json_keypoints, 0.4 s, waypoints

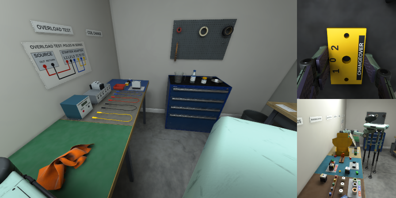R 617 462 20, 0 0 -100, 40 92 1, 56. Base. Camera 215 -68 523, 57 -65 -50, -75 -66 0
{"arm": {"points": [616.8, 461.0, 139.5, 602.0, 426.7, 19.3, 632.7, 496.3, 19.8]}, "base": [0.0, 0.0, 0.000]}

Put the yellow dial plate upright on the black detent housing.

{"arm": {"points": [616.8, 461.0, 148.5, 603.5, 430.1, 28.3, 631.2, 493.0, 28.7]}, "base": [-0.2, 0.1, 0.000]}
